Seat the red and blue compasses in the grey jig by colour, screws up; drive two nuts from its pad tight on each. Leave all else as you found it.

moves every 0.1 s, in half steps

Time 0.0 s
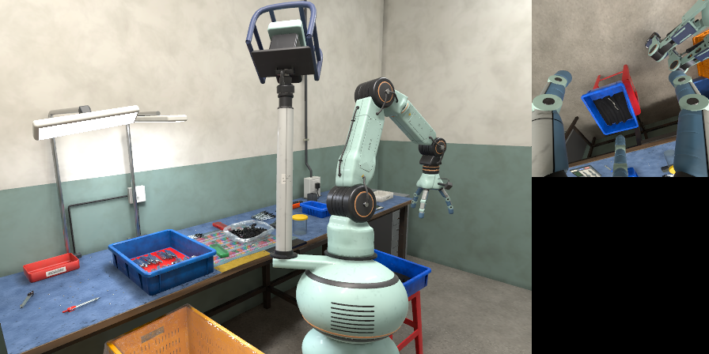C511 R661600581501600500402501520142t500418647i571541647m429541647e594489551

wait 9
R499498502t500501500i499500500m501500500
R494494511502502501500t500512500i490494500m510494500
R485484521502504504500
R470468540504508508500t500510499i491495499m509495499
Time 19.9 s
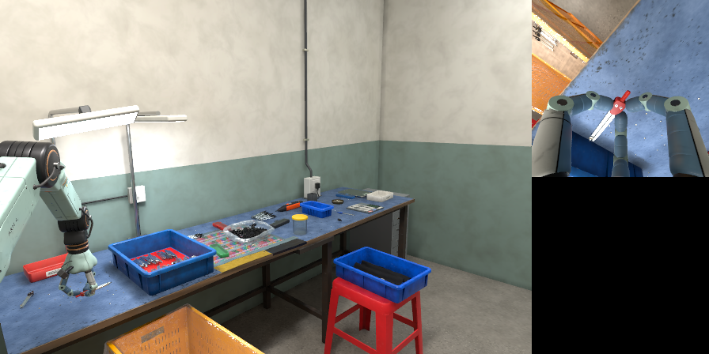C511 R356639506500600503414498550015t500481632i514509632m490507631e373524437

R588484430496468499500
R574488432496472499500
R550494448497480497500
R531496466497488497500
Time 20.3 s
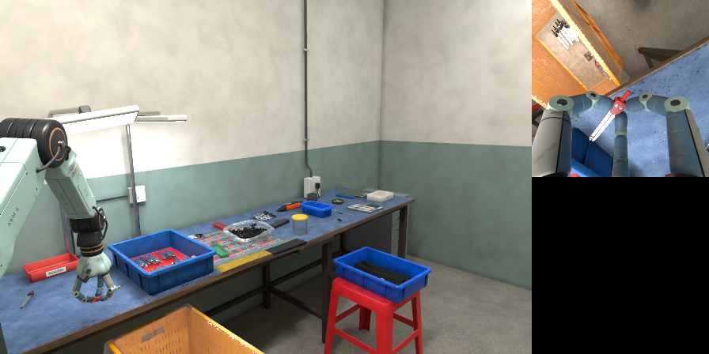C511 R373637492500600501405499532015t500481632i514509632m490507631e382514430

R514498483
R505500497500498500500
hold
R500500500498500499500
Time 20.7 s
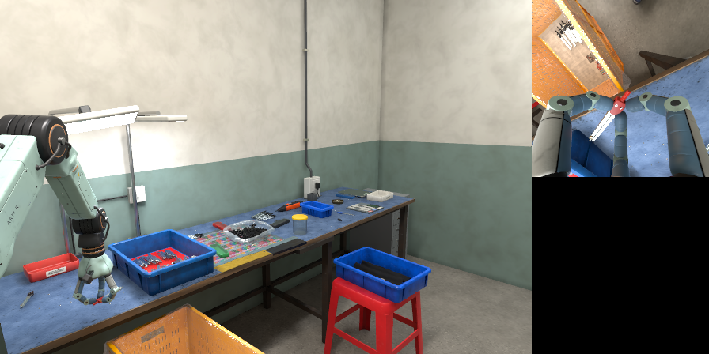C511 R375637490500600501404500529015t500481632i514509632m490507631e383512429

Rt500504498i497496497m501497499
hold
hold
B499497497
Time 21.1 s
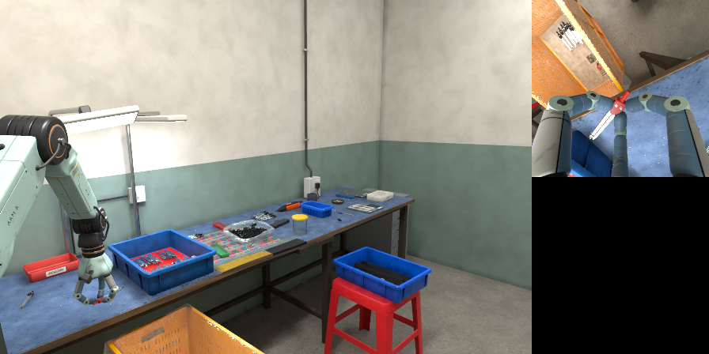C511 R375637490501600500404501529015t500481632i514508632m490506631e383513429

B499492491
B498486485
B497480479
B495475474
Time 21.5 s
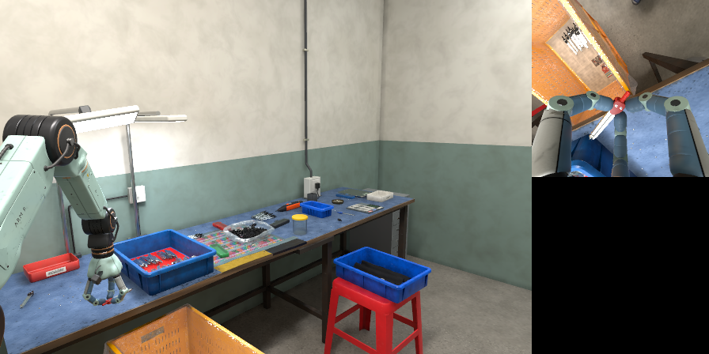C511 R385637488501600500406501533015t500481632i514508632m490506631e390513426

R500498500502500501500 B495472470
B494469466
B494466463
R501500498 B493465461
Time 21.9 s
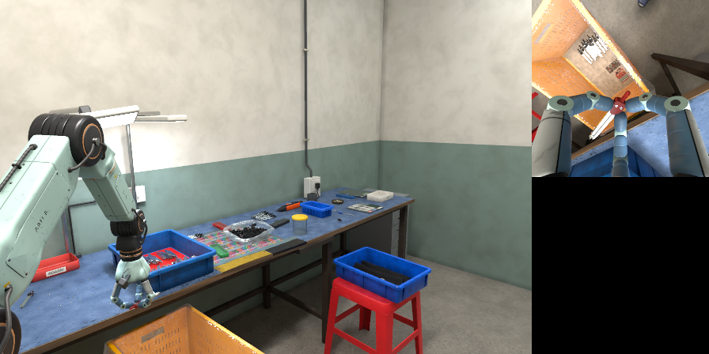C511 R409636481500600500409500542015t500481632i514508632m490506631e408513419

B493465462
B493465462
B494468465
B495470467
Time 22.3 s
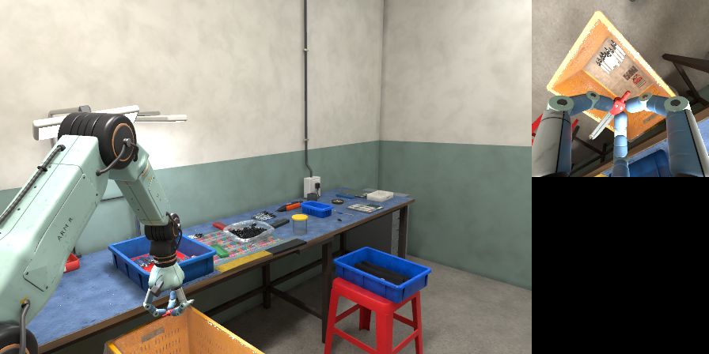C511 R435636469500600501415500552015t500481632i514508632m490506631e427512408

B495473470
B496478475
B497482480
B498487487
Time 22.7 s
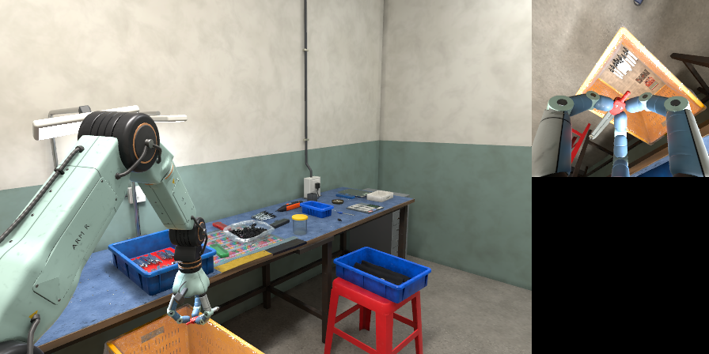C511 R452636460500600501419500559015t500481632i514508632m490506631e440512400

Ri498496498m502498499 B499493493
B502497496
B508494494
B518487487
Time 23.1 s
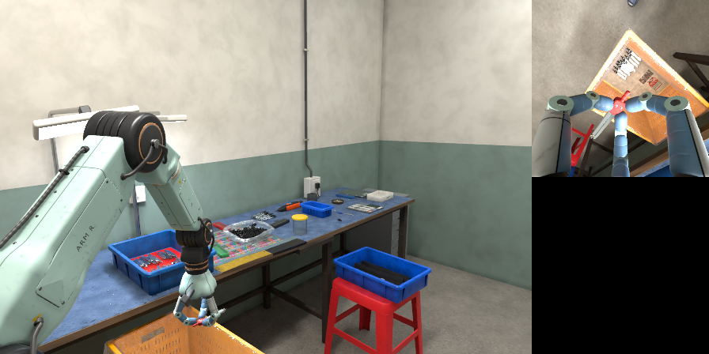C511 R457636459501600501420500561015t500481632i514508632m490506632e444512399

B528478480
B536472475
B540468471
B541467469
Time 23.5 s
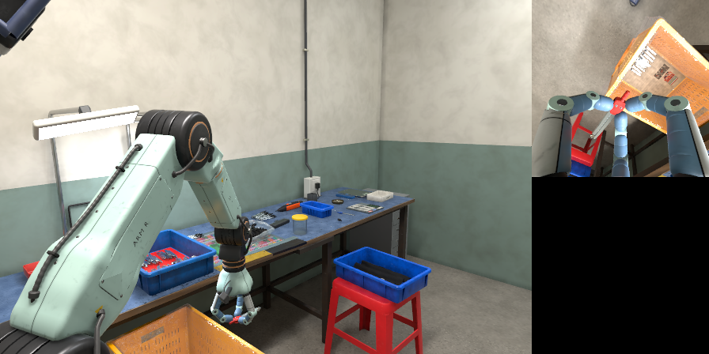C511 R484637461500600500425500566015t500481632i514508632m490506632e466512402

B541468470
B539469471
B533474475
B525480481
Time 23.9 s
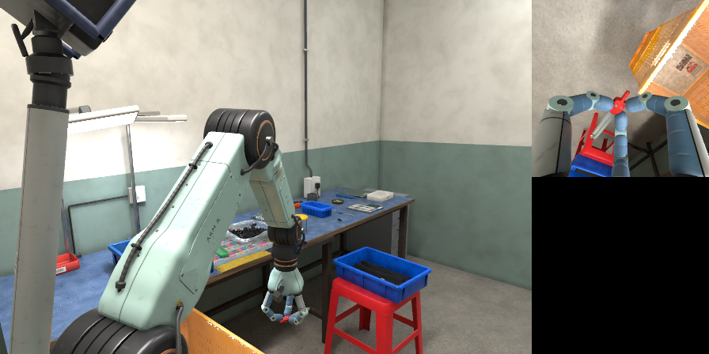C511 R516637460500600500431500572015t500481632i514508632m490506632e492512403

B517487488
hold
B502499499
B504500501
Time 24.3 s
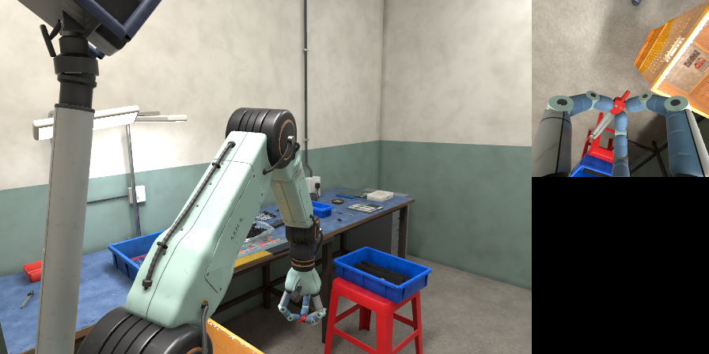C511 R523636460500600500433500574015t500481632i514508632m490506632e499512403

B508499501
B512498501
B515497501
B518497502
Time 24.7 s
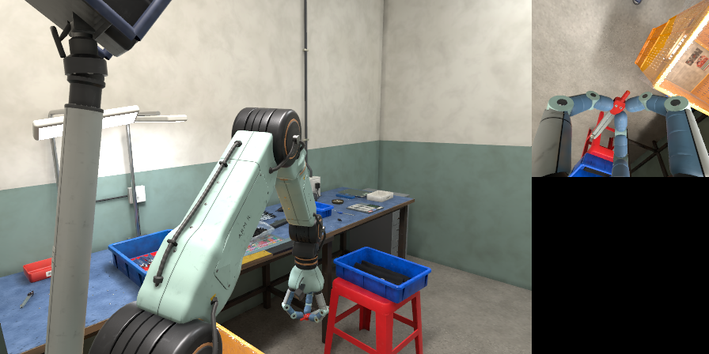C511 R527636462501600500432500574015t500481632i514508632m490506632e503512406

B522497502
B526496502
B529495503
B531495503
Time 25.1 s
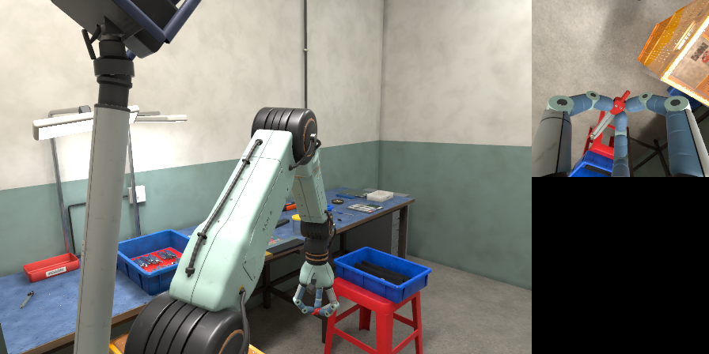C511 R535637469501600500432500573015t500481632i514508632m490506632e511512412

B534494503
B537494504
B540494504
B543493504
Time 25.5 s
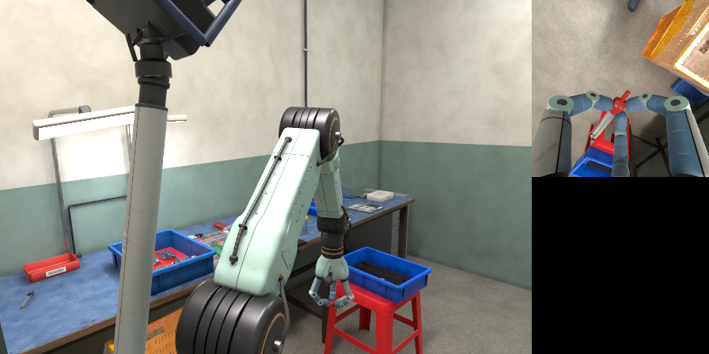C511 R548636478501600500431500572015t500481632i514508632m490506632e525512421

B546493504
B549492505
B551492505
B554492506
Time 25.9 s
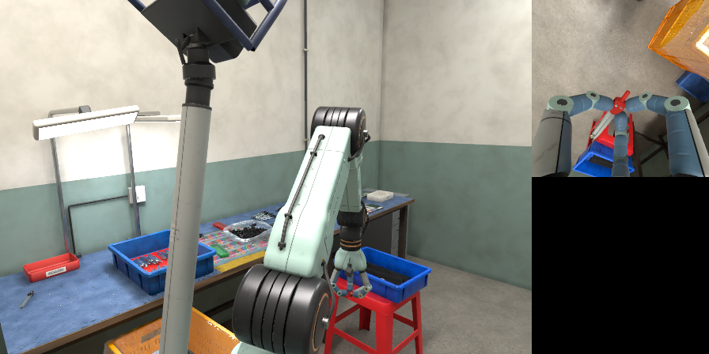C511 R564636491501600500430500571015t500481632i514508632m490506632e542512434

B556491506
B560490506
B560491506
B561491506
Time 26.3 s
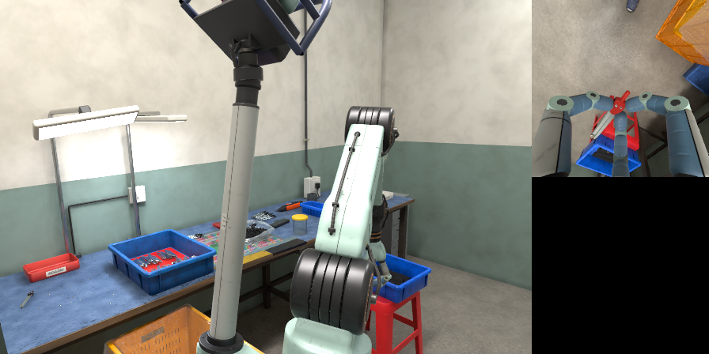C511 R584637507500600500429500570015t500481632i514508632m490506632e562512449

B564490506
B565489506
B568489507
B569489507
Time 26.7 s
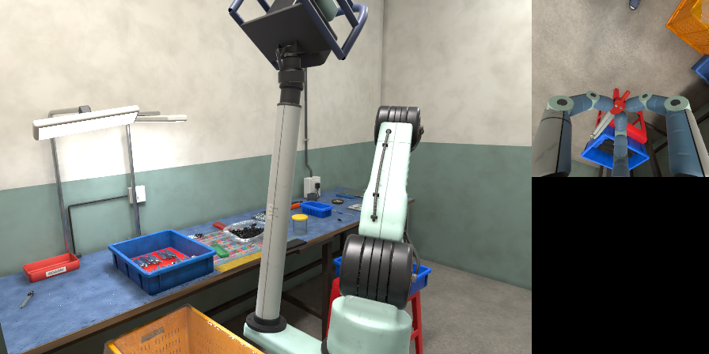C511 R605636525501600501427500569015t500481632i514508632m490506632e585512467

B570489507
B571489507
B572489507
B572489507
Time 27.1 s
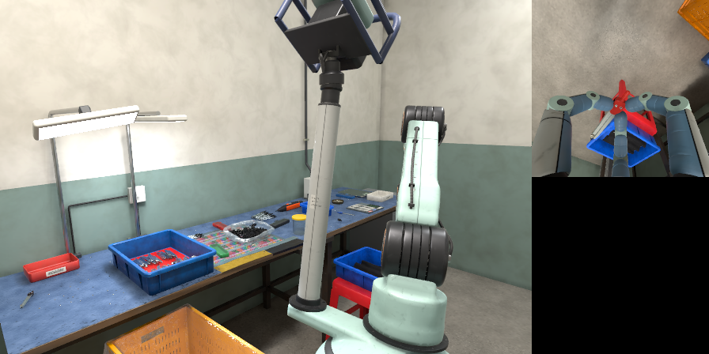C511 R627636545500600500426500567015t500481632i514508632m490506632e608512487

B575489507
Ri499497498m501497499 B574489507
B575488507
B575488508
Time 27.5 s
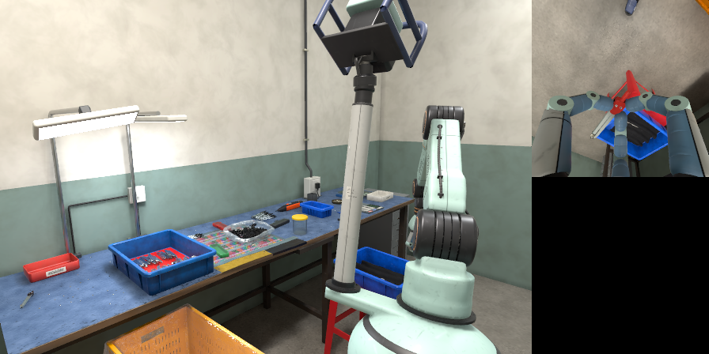C511 R651636567501600500424500566015t500481632i514508631m490506632e633512508

B574488508
B575488507
B574489507
B575489507
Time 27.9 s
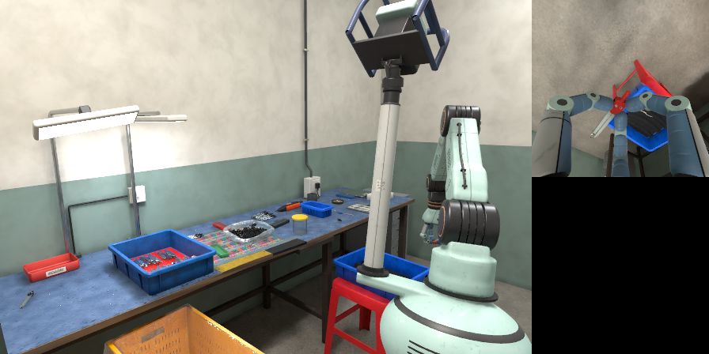C511 R674636589500600501423500564015t500481632i514508631m490506632e657512530

B573488507
B573488507
B572489507
B572489507
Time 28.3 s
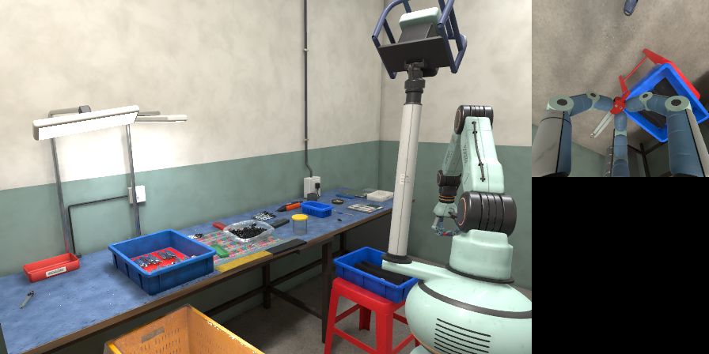C511 R696636611500600501422500562015t500481632i514508631m490506632e681512552

B569489507
B569489507
B566490507
B566490507
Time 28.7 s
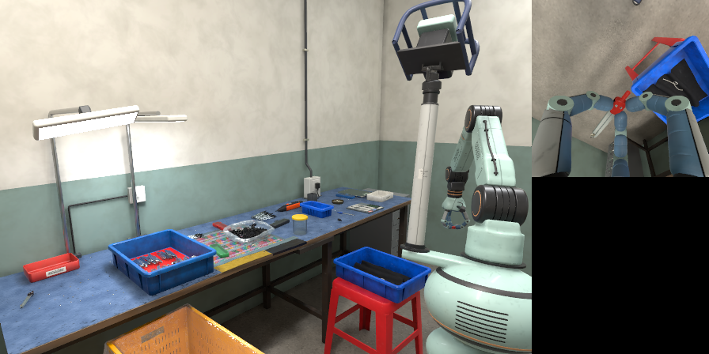C511 R715636633500600501420500560015t500481632i514508631m490506632e702512572

B564490506
B561490506
B558491506
B556491506
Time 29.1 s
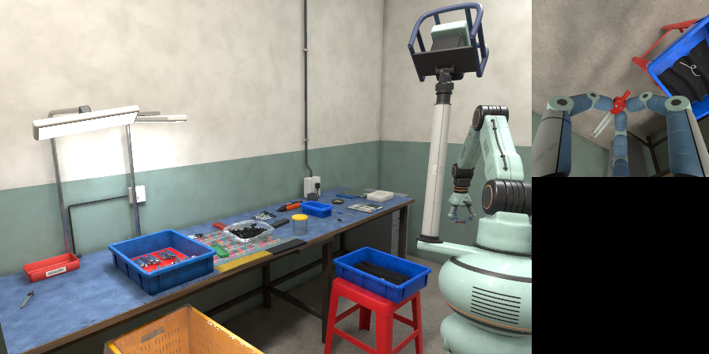C511 R733636652500600500419500559015t500481632i514508631m490506632e721512592

B554492505
B551492505
B550492505
B546493504
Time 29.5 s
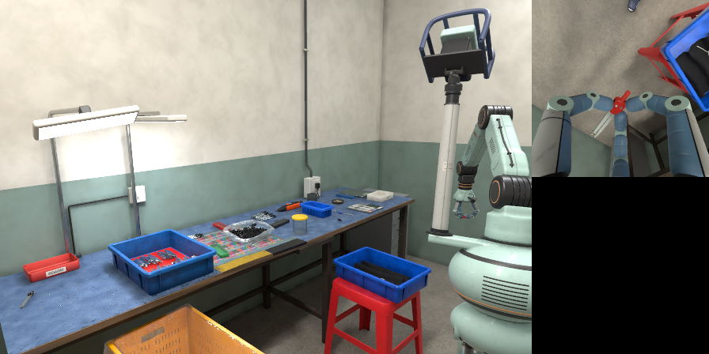C511 R748636669500600500418500558015t500481632i514508631m490506632e736512609

B543493504
B541493504
B538494504
B535495503
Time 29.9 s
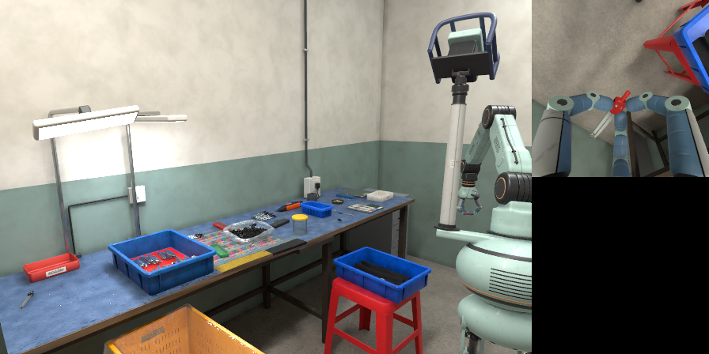C511 R760636683500600500418500557015t500481632i514508631m490506632e749512622

B531495503
B528495503
B525496503
B522497502
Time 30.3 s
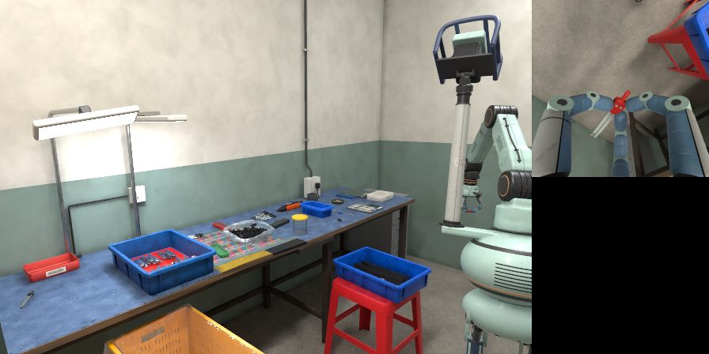C511 R767636692500600500417500556015t500481632i514508631m490506632e757512631

B519497502
B516497501
B512498501
B508499501
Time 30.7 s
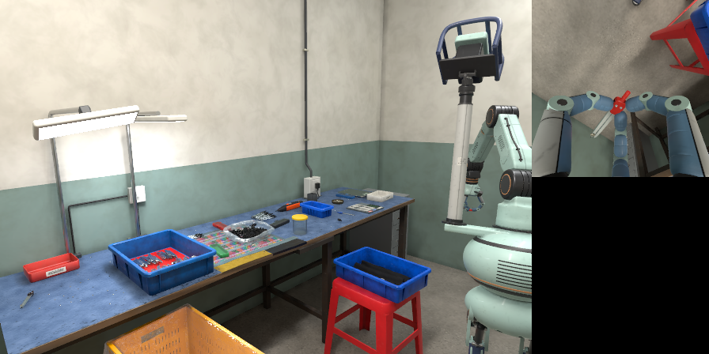C511 R772637698500600500417500556015t500481632i514508631m490506632e762512637

Ri499497500m501496498 B505499501
B503499501
B506499505
B513498512
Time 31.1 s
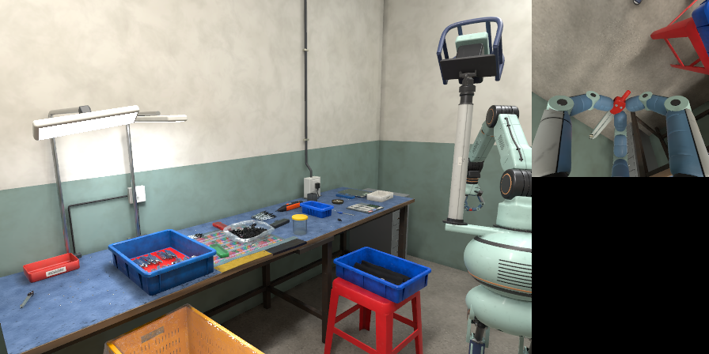C511 R772636699500600501416500555015t500481632i514508632m490506632e763512638

B522497520
B532496528
B540494534
B547493541
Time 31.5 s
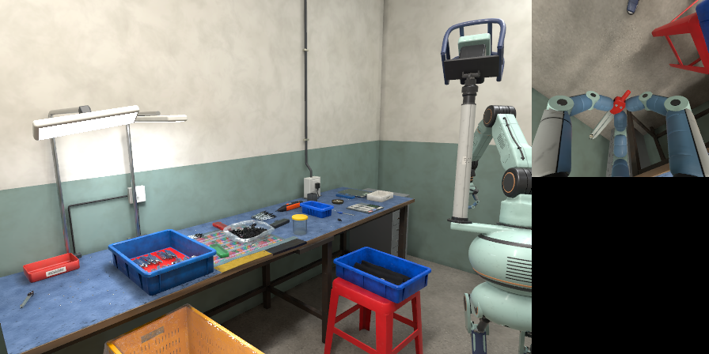C511 R771636710501600501412500548015t500481632i514508632m490506632e767512649

B553493546
B559493552
B563493556
B566493559
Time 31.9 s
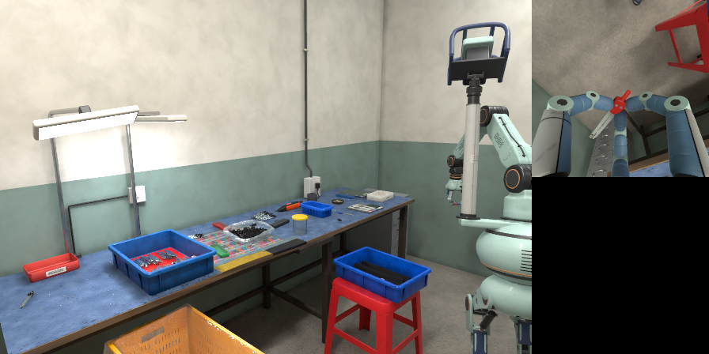C511 R767636732500600501406500534015t500481632i514508632m490506632e772512670

B568492561
Ri498497498m501497498 B569492561
B568493560
B566493558
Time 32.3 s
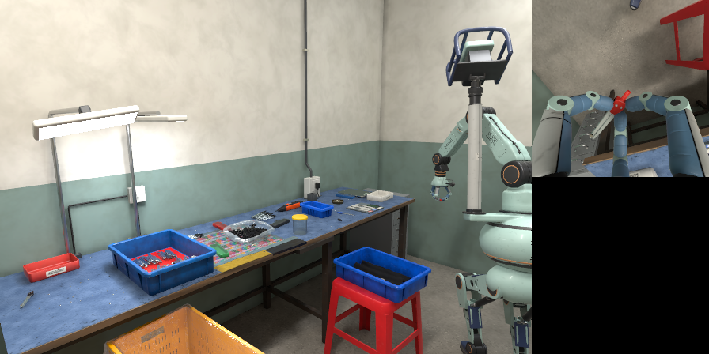C511 R757636756500600501401500516015t500481632i514508632m490506632e773512697

B562493555
B558493552
B552493547
B546494541
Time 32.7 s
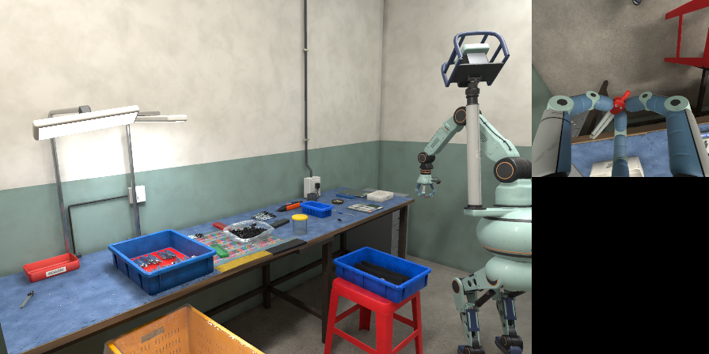C511 R745637776500600500400500500015t500481632i514508632m490506632e770512720

B539495534
B531496528
B523496521
B514497513
